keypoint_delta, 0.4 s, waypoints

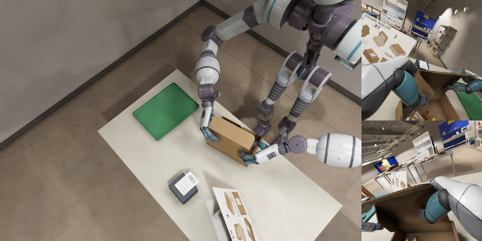R 75 1318 593, 58 56 -59, -71 -2 -71, 8, tips 17 45 151, 30 72 154, 6 74 154. L 205 1313 514, -65 57 51, 61 -2 79, 41, tips 21 -24 153, 30 -85 154, 6 -85 155. Base. Camera 2291, -9 88 47, 100 10 0

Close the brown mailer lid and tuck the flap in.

R500501499495501495506501506t505509497i500492497m500494498 L494500499483501479516500522t502482498i500513497m500510497 B500500500
